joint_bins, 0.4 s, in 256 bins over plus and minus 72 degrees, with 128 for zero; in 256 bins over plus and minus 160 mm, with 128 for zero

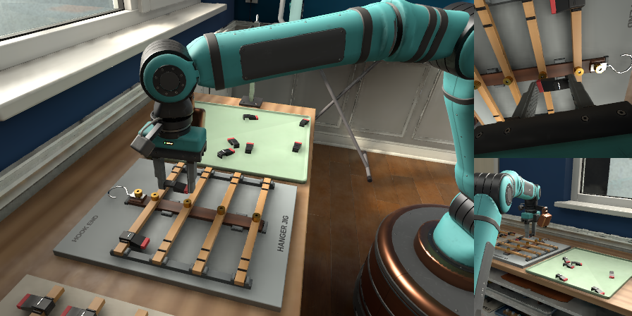R joints -19 29 70 0 81 112, 895 295 85, 0 0 -100, 100 -4 0, 49. Base. Camera 738 764 467, 7 -83 -55, -99 -12 4

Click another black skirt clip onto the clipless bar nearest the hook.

119 131 124 128 128 142 90 128 128 128
